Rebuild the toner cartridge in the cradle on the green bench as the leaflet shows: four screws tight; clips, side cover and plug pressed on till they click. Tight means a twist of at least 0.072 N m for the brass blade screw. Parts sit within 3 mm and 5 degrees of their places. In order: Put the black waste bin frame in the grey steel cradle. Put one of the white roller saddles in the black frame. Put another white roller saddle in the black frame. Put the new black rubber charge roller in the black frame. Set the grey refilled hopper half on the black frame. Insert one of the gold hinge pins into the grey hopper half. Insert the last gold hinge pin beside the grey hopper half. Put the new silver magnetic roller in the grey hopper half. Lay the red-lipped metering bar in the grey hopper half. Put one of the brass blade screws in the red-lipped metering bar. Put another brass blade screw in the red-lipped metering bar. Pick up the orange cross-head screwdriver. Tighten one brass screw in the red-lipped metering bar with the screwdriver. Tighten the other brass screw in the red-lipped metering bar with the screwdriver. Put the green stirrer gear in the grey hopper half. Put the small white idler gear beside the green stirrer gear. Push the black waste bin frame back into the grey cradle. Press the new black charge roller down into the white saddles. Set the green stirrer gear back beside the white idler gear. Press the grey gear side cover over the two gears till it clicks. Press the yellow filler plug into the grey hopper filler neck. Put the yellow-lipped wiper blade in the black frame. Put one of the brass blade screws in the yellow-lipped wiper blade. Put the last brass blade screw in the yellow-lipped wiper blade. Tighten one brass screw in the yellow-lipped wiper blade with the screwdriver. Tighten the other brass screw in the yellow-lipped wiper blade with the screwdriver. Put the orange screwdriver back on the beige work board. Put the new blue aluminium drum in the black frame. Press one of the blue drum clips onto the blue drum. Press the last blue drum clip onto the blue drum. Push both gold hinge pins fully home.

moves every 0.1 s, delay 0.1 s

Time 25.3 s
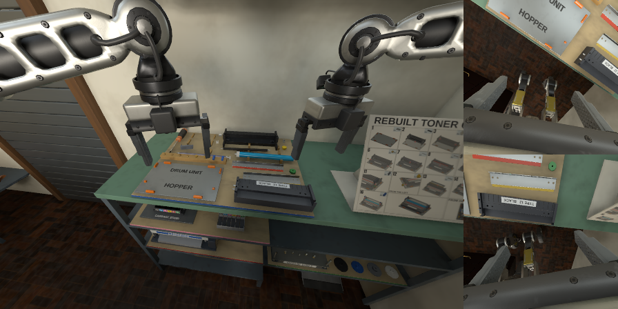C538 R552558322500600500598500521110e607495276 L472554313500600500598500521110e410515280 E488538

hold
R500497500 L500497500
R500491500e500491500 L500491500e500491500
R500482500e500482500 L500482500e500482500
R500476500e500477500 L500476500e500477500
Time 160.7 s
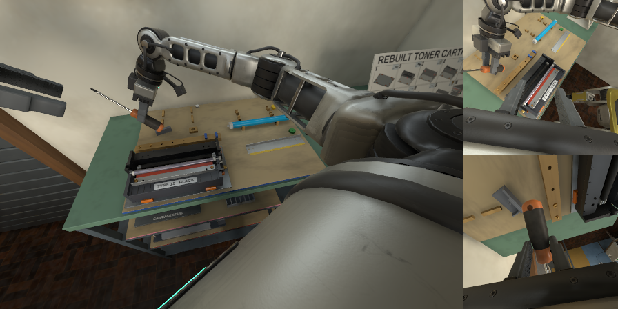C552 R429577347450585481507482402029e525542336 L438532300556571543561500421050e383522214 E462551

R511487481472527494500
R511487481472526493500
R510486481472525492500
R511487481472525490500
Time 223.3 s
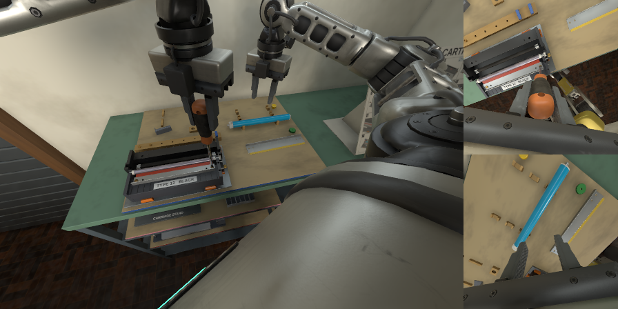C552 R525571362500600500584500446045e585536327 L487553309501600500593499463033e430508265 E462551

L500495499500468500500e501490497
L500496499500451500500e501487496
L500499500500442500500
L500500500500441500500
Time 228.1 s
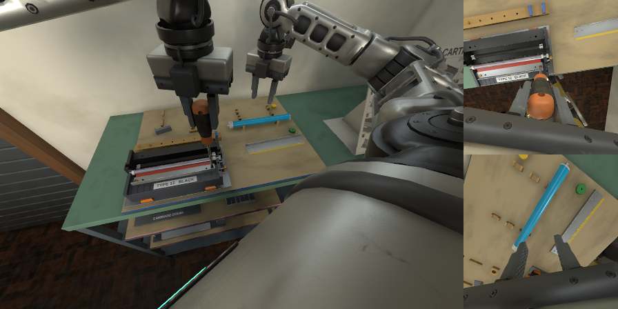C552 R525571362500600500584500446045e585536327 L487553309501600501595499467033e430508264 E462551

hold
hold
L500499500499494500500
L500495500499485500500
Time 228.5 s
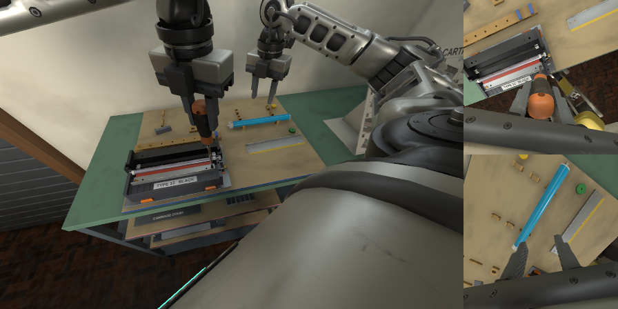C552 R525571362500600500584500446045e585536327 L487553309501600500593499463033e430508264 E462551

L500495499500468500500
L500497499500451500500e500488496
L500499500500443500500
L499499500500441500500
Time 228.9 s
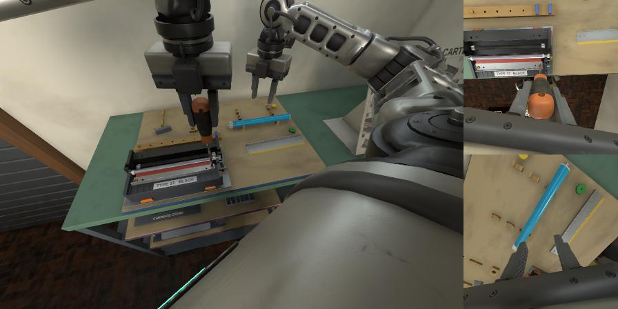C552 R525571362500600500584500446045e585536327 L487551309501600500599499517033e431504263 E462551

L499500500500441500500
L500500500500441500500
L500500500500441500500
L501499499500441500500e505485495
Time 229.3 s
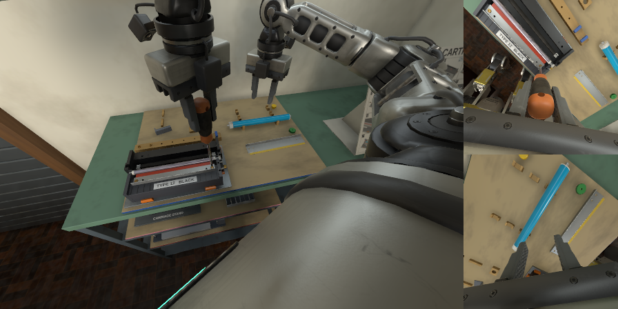C552 R525572362500600500584500446045e585536327 L487552309500600501550499586033e432500262 E462551

L500500499500440500500
L500500499500440501500
L501500500500441501500
L501499500501441500500
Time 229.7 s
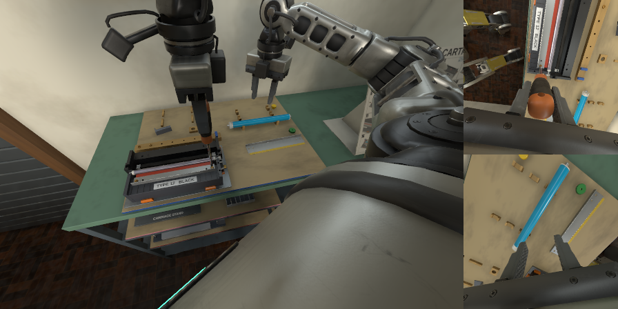C552 R525572362500600500584500446045e585536327 L487552308499600500466499594033e434494260 E462551

L500499500500441500500
L500500500500441500500e510486494
L501500500500441500500
L501499500500441501500
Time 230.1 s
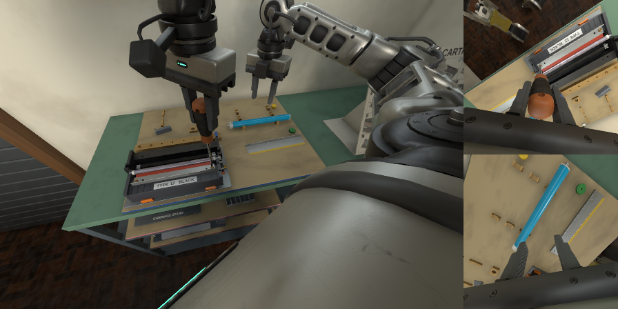C552 R525572362500600500584500446045e585536327 L487552308499600499406499534033e438488257 E462551

L500499501500441500500
L500500501500441500500
L500500500500441500500
L500500500500441501500e515486492
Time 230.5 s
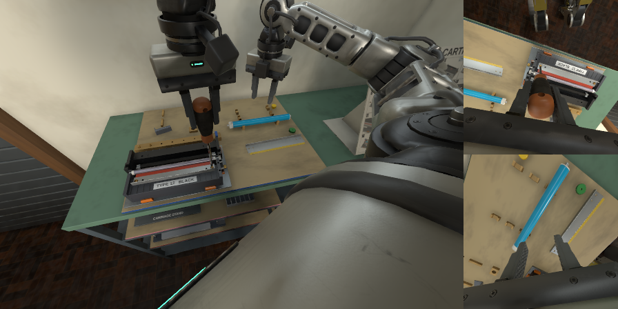C552 R525571362500600500584500446045e585536327 L487551309500600498414499450033e442483255 E462551

L500500500500441501500
L500500501500445500500
L500504500500465500500
L500508500500491500500e498504503
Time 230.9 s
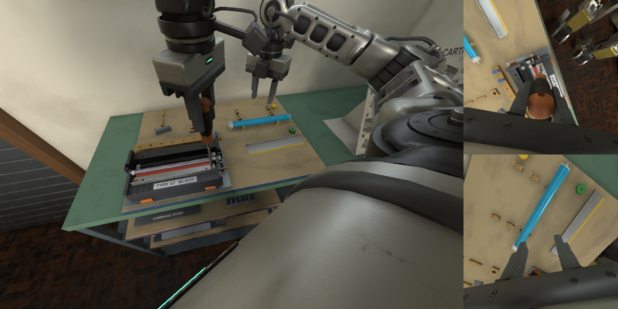C552 R525571362500600500584500446045e585536327 L487552309501600498477499403033e448479252 E462551

L500506500500523500500e487512508
L500505499499547500500
L499504500499559500500
L499504499499562500500
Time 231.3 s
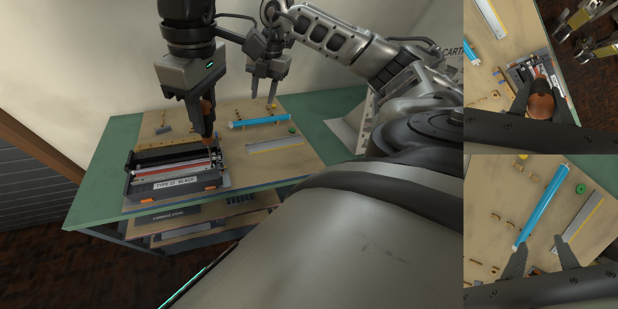C552 R525571362500600500584500446045e585536327 L487553309500600498441499419033e442484255 E462551

L499504499500562500500
L499504499500562500500
L499504500499562500500
L499504501499562500500
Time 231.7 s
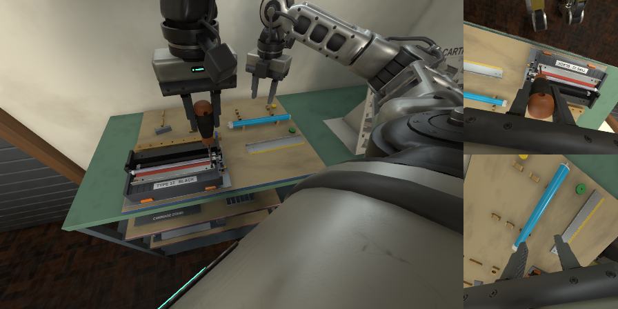C552 R525571362500600500584500446045e585536327 L487553309498600499400498496033e437490258 E462551

L499504500500562499500e491512505
L499504500500562499500
L499504500500562499500
L499504501500561499500
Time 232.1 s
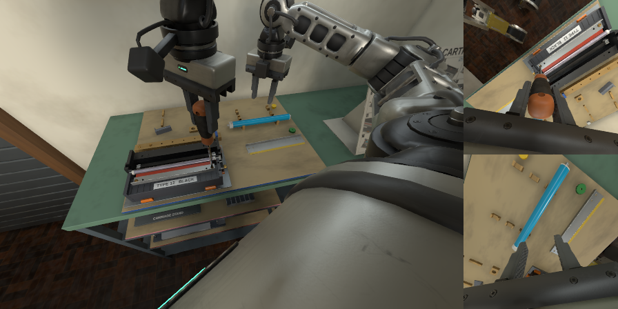C552 R525571362500600500584500446045e585536327 L487553309498600500435498576033e434495260 E462551

L499504501500561499500
L500504501500562500500e494512504
L500504501500562500500e496509503
L500504501499562499500e496510503
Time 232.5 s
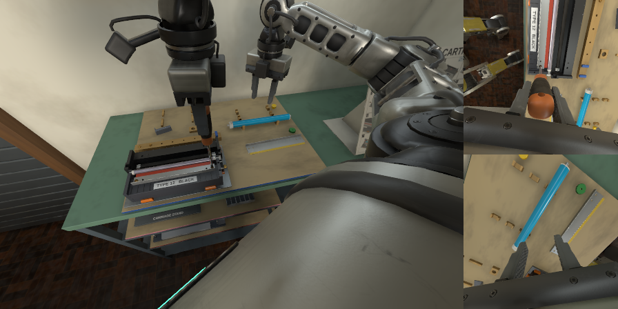C552 R525571362500600500584500446045e585536327 L487553309499600501517499598033e432499262 E462551

L500504501499562499500
L500504501500563499500
L501504500500563499500
L501504500499562499500
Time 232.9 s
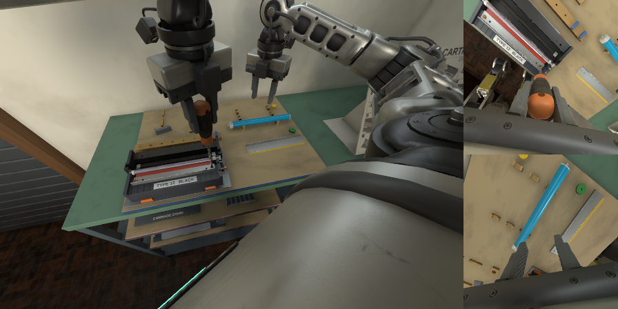C552 R525571362500600500584500446045e585536327 L486553309500600502588499548033e430504263 E462551

L501504501499562500500
L501504500499559500500
L500504500499538499500
L500504500499515499500
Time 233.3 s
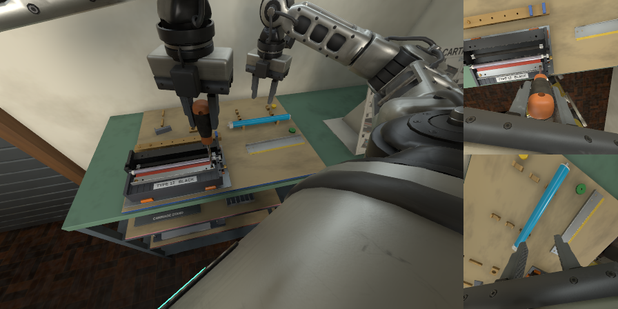C552 R525571362500600500584500446045e585536327 L487553309501600501595499468033e430508264 E462551

hold
hold
R505504500499503503487 L500503499500496500500
R512508499497507507500 L500502499500491500500
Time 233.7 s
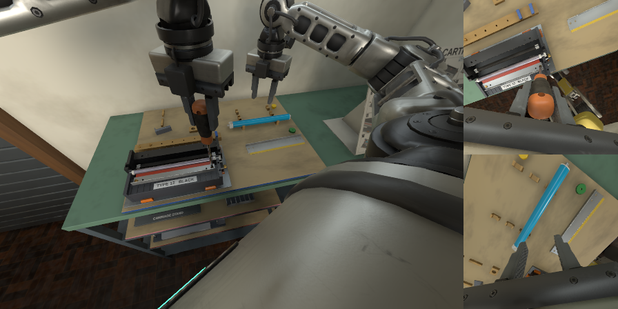C552 R525572362500600500584500446045e586535326 L487553309501600500593499464033e430508264 E462551

R521514498494511512500 L500497500499492500500
R527518497491515516500 L499490499499496500500
R533521497488519519500 L494484495499497500500
R536522497486521521500 L486481490500494500500
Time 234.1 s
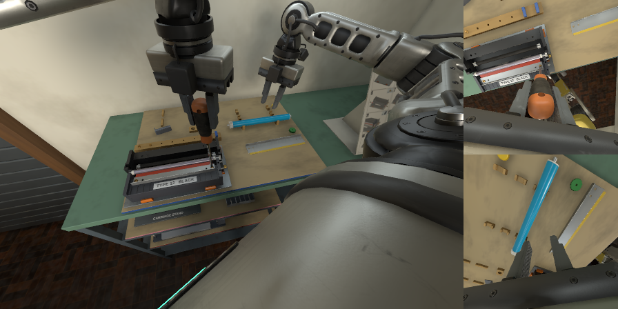C552 R534578361480598491572509431032e599529314 L486550309501600500596499473033e429506263 E462551

R538523498485522522500 L475477482500490500500
R539523498484521521500 L464473475500486500500e466483476
R535520498484518519500e506497490 L456475468499484500500e459485469
R529516498486514516500 L451481464499483500500e457484460
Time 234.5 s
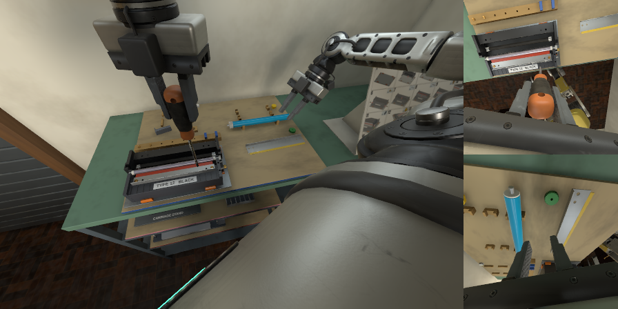C552 R551588360447583482544508410032e605523306 L474540300501600501599499489033e416500254 E462551

R520511500489510511500 L448490463499483501500e457486453
R514508499492507506500 L447496462499483501500e458493451
R506504499496503503500 L447499461499483500500e460502450
L447500461499483500500e464507448
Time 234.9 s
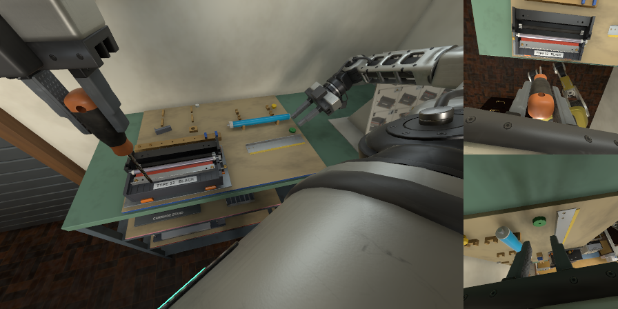C552 R559593360433571479530500405032e605524306 L453536284501600500599499514033e398497233 E462551

L447500461499483501500e469510446
L447500461499483501500e474512444
L447500461499483501500e479514442
L447500462499483501500e485514442
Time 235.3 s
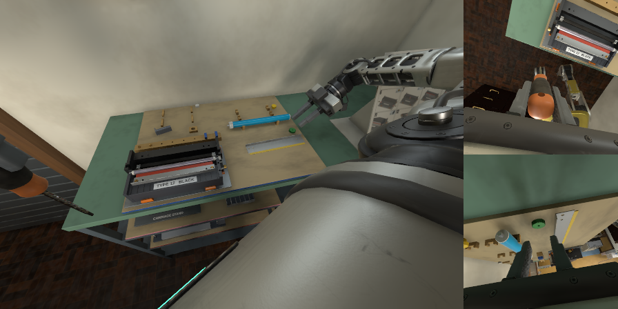C552 R559593360433571479530500405032e605524306 L430536268501600500592499538033e386502209 E462551

L450500464499484501500e492509443
L455500467500486500500e497509450
L466499475500490500500e499510464
L477500484499493501500
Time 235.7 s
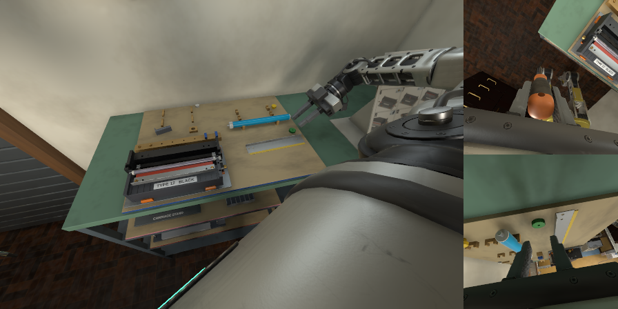C552 R559593360433571479530500405032e605524307 L410537253501600500582499558033e384507189 E462551

L488500492499496501500
hold
hold
hold
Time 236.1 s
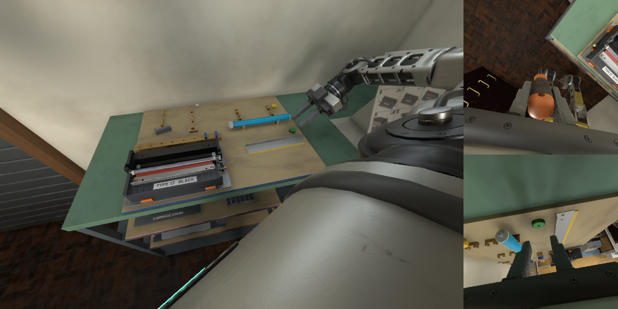C552 R559592360433571479530500405032e605524306 L406536250500600500579500561033e384508186 E462551

hold
hold
R499503500500506500500
R498508499500512500500
R497512498500516500500
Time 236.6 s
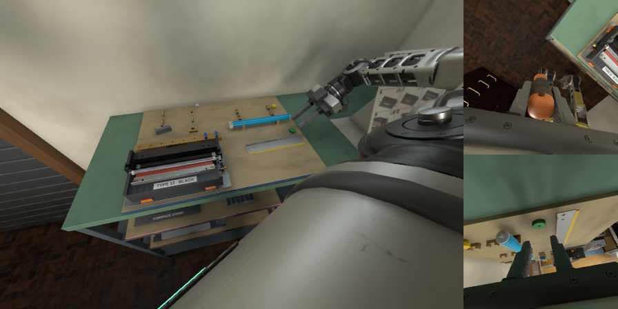C552 R559594360431571484522500403032e606523305 L406536250500600500579500561033e384508187 E462551

R496514499500518500500
R496515499500512500500
R497514499500505500500
R497509500
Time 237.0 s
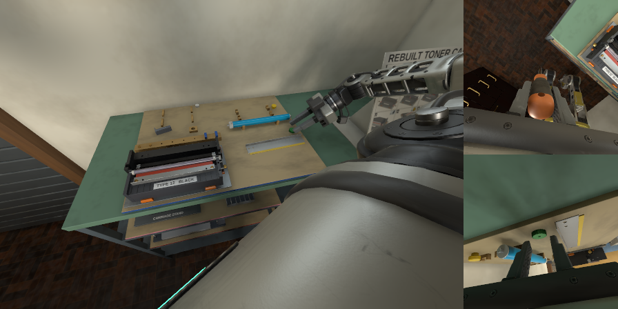C552 R557600359429571496505500400032e607521302 L406536250500600500579500561033e384508187 E462551

R499503501500501500468
R500500500
hold
hold
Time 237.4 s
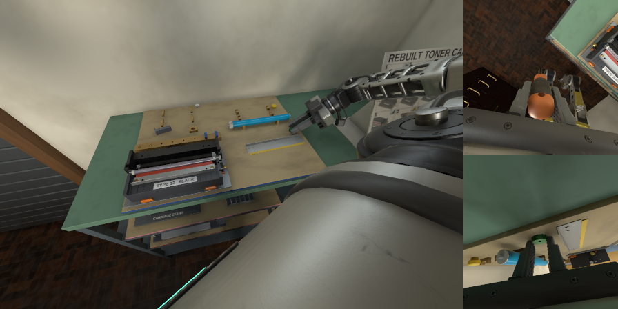C552 R557601360429571497504500400021e607521303 L406536250500600500579500561033e384508187 E462551

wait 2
R499490499499501500500
R497480497495503500500
R491479491487511499500
R485484486479519498500
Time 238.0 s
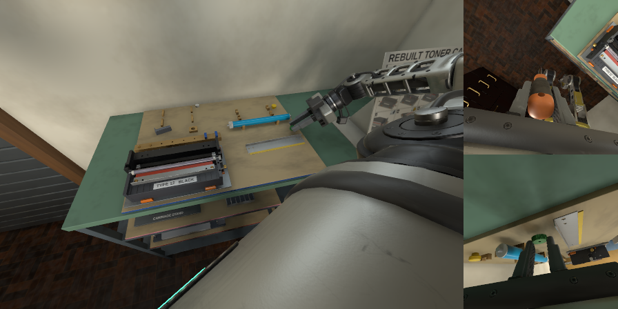C552 R556596359429571496500495400021e608518300 L406536250500600500579500561033e384508187 E462551

R481487483473523498500
R479488481471525498500
R478489480470526497500
R478491479469526496500
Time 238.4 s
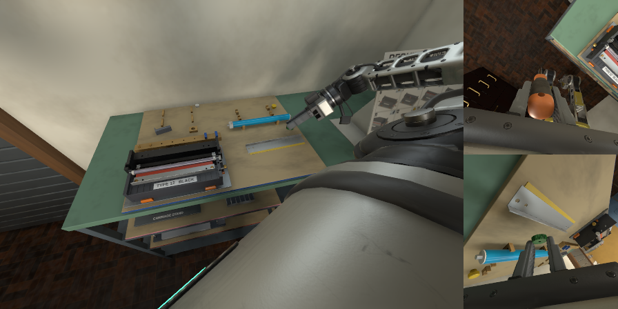C552 R547590351430571492466458416021e608512298 L406536250500600500579500561033e384508187 E462551

R477495479469527496500
R476498479470527495500
R477499478470526495500
R477500478470526495500
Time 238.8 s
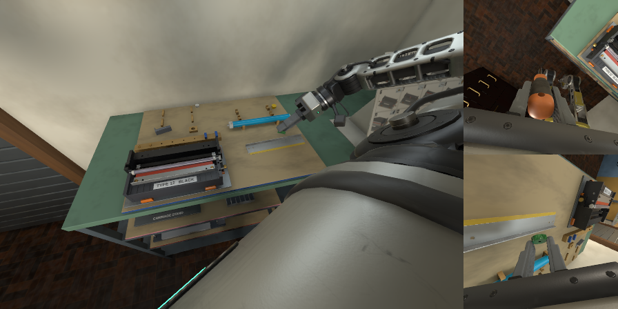C552 R537588342431572488437433460021e605506299 L406536250500600500579500561033e384508187 E462551

R476500478470527494500
R476500478471527493500
R477500478471526493500
R477500478470526493500
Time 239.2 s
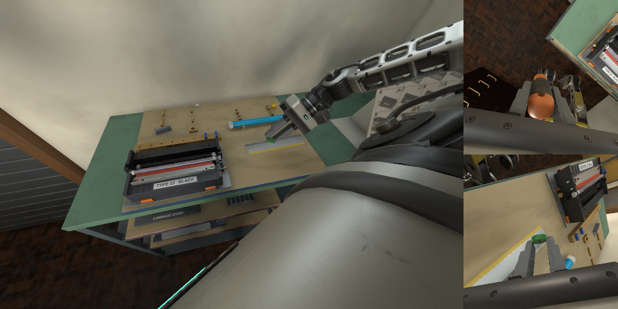C552 R527588332432571483427434518021e601501302 L406536250500600500579500561033e384508187 E462551

R476499479470526493500
R476499479471527492500
R477500478471527491500
R477500478471526491500
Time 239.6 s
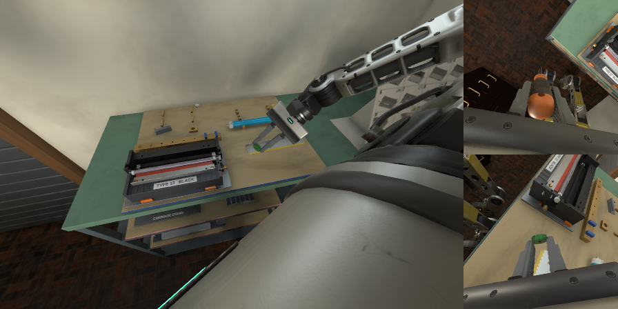C552 R517588323433571479438462569021e595497308 L406536250500600500579500561033e384508187 E462551

R476499478471526491500
R476500478472525491500
R477505481476521492500
R477510485481516494500
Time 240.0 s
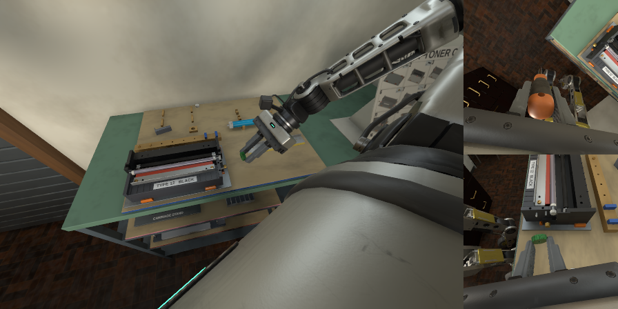C552 R507588314434570474467503594021e587495315 L406536250500600500579500561033e384508187 E462551

R481514490489509497500
R486514495
R493509499500501500500
hold
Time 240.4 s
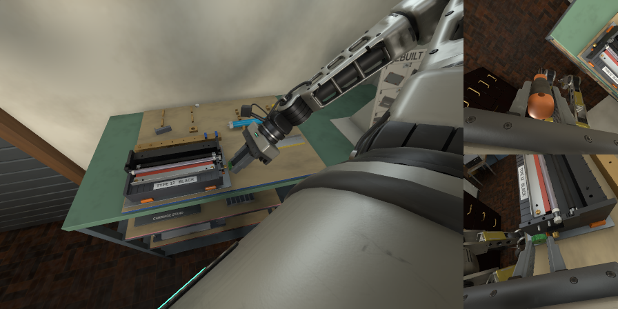C552 R499594310434569472478518596021e582500322 L406536250500600500579500561033e384508187 E462551

hold
R500500500
hold
R498500500
R497500500
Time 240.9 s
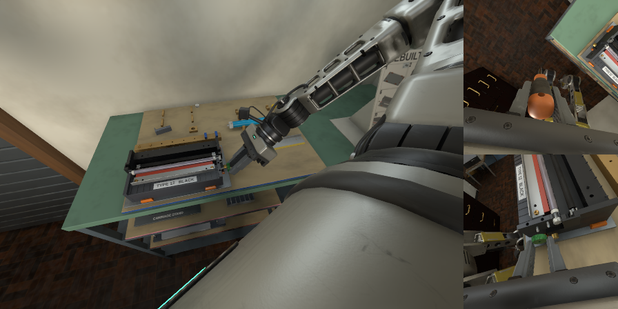C552 R499594310434570473479517596021e582501322 L406536250500600500579500561033e384508187 E462551

R496500499
R495500499
R494500498
R494500499
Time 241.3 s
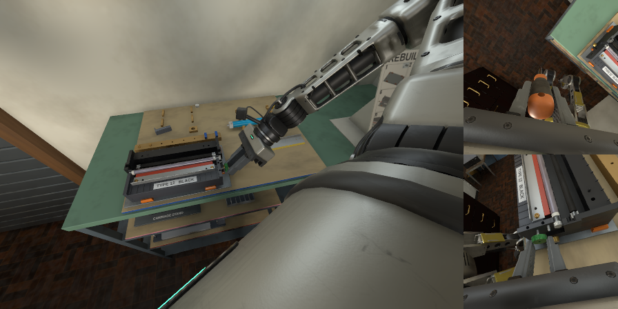C552 R497594309434570473479518596021e580501323 L406536250500600500579500561033e384508187 E462551

R495500499
R495500499
R496500499
hold
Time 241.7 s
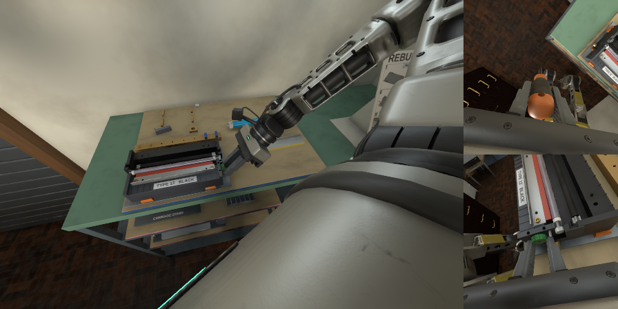C552 R495594309434570473479517596021e578501325 L406536250500600500579500561033e384508187 E462551

R499500500
hold
hold
R499500500500500500510
R499500500500500500506
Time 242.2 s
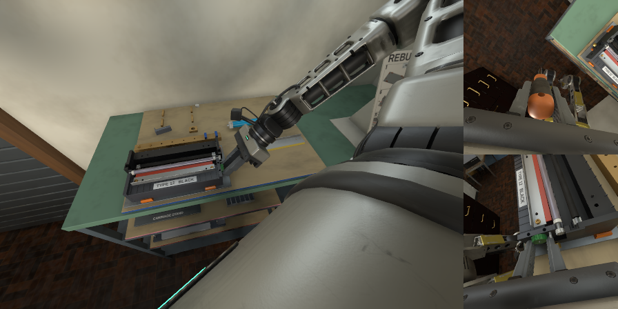C552 R495594309434570473479517596031e578501325 L406536250500600500579500561033e384508187 E462551

hold
hold
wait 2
R505495502
R509488504
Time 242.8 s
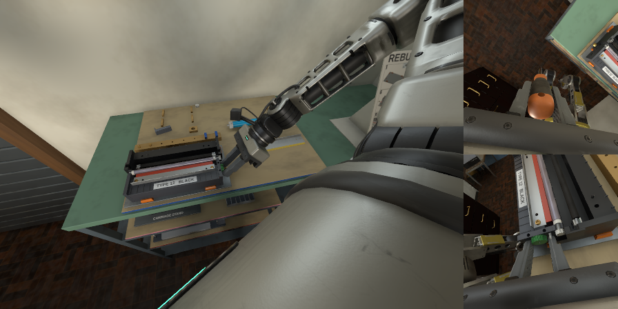C552 R495594309434570473479518596027e579501324 L406536250500600500579500561033e384508187 E462551

R509476504
R507467503
R504463501
R502464500
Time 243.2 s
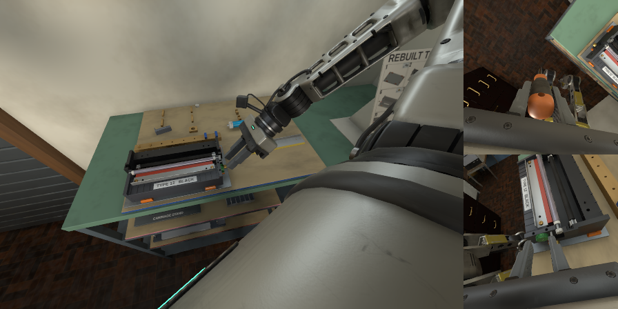C552 R498583311434570473479517596027e581488314 L406536250500600500579500561033e384508187 E462551

R500472499
R500482500
R500492500
hold
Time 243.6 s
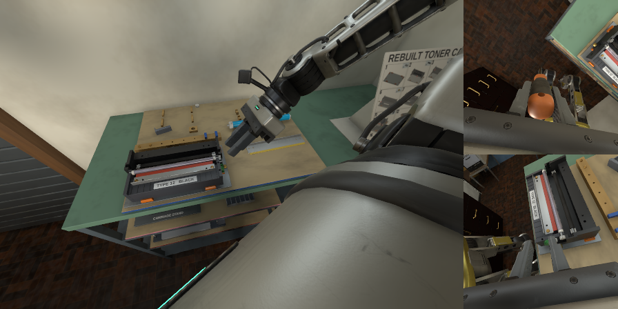C552 R499572311434570473479517596027e582481308 L406536250500600500579500561033e384508187 E462551

hold
hold
R500500501501499501500
R500499503502499502500
R500497506503498503500e509506499
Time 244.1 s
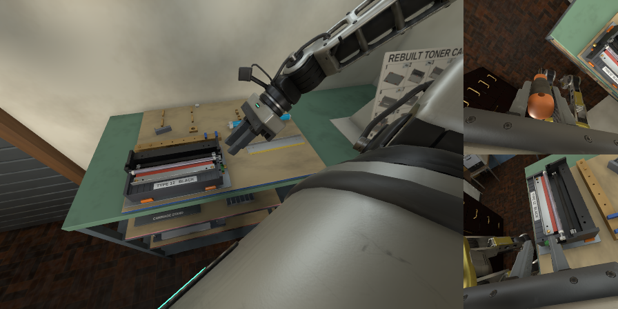C552 R499572311433569473478516596027e582482308 L406536250500600500579500561033e384508187 E462551

R501496508505496504500e512509498
R502495511507494505500e515512498
R502495514509493506500e517515498
R503495517511492507500e519519499
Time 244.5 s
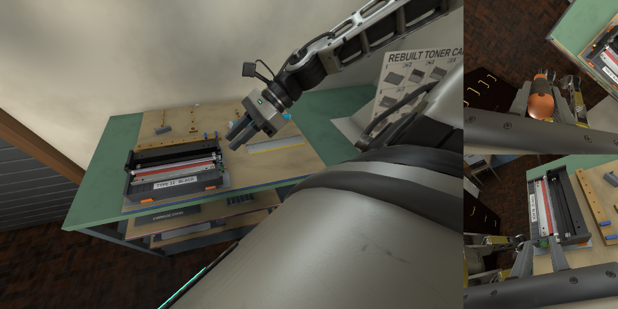C552 R499570315431567474471507595027e588487307 L406536250500600500579500561033e384508187 E462551

R503496519513491507500e520523499
R504498520514490507500e520527500
R504500522516489507500e519532501
R505503524517489506500e517535502
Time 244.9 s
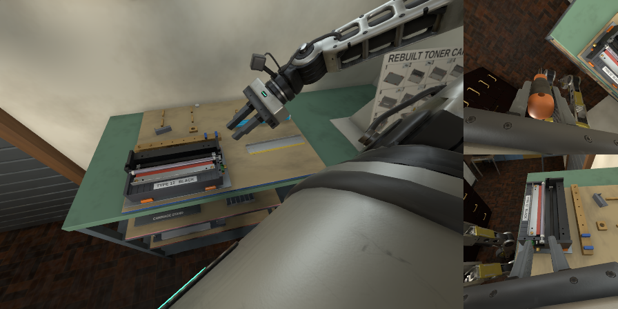C552 R501569323427564477458485589027e597499307 L406536250500600500579500561033e384508187 E462551

R504507526518489505500e514539504
R502510528520488504500e510542507
R500513530521487502500e504544511
R497516532522487501500e499544513
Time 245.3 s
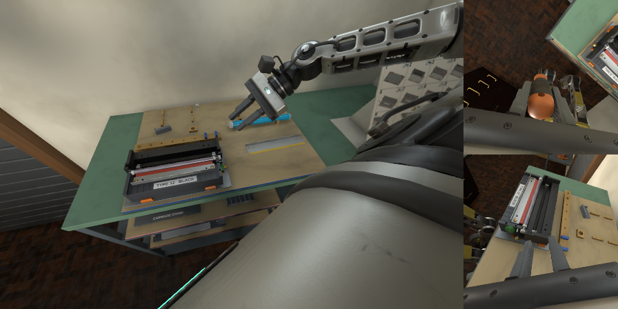C552 R502572335426565482445458572027e601517310 L406536250500600500579500561033e384508187 E462551

R493518533523488499500e493543516
R488518535523488497500e488544518
R483518537524488495500e480540521
R479517539525489493500
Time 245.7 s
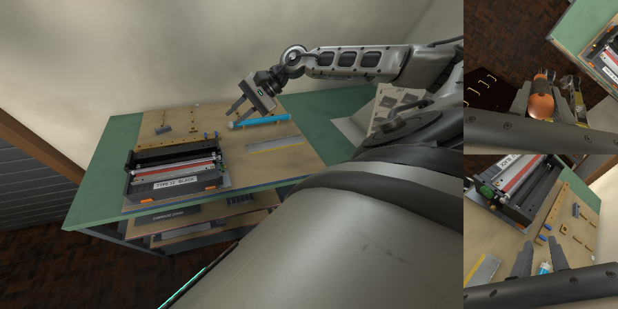C552 R498580349430571491433440543027e596535317 L406536250500600500579500561033e384508187 E462551

R474513540526489492500
R471509540525490490500e462525524
R470504540525492488500e458517524
R471500539524495485500e456509523
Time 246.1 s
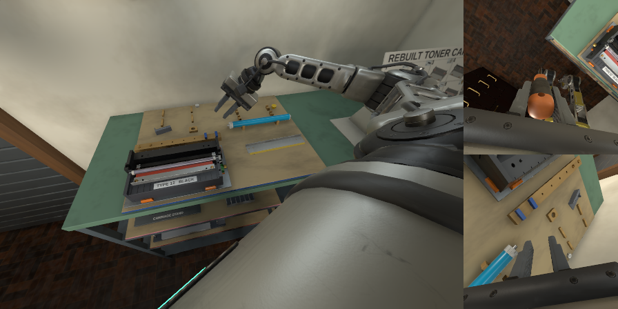C552 R486585366440580508421440509027e580547328 L406536250500600500579500561033e384508186 E462551

R475499536521499482500e453502522
R478498534518504481500e451496520
R480499531515509481500e450492517
R481500527513510482500e452489513
